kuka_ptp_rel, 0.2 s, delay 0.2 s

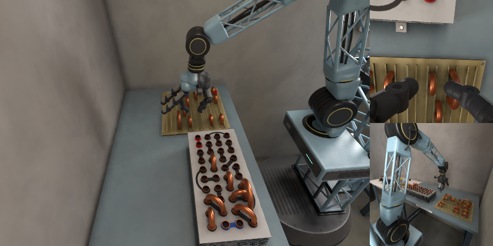R joints 4 10 0 109 1 56 -5, 632 -34 137, 7 1 -100, 100 1 7, 33, tips 0 -29 176, 30 122 160, 0 27 178, -30 124 157. Torso joints 287. Base. Camera 684 685 694, -1 -75 -66, -100 6 -5

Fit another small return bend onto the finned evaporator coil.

PTP_REL {A1 2.95, A2 2.47, A3 -1.14, A4 -1.94, A5 0.82, A6 -0.41, A7 -4.48}
GRIP(33.6)
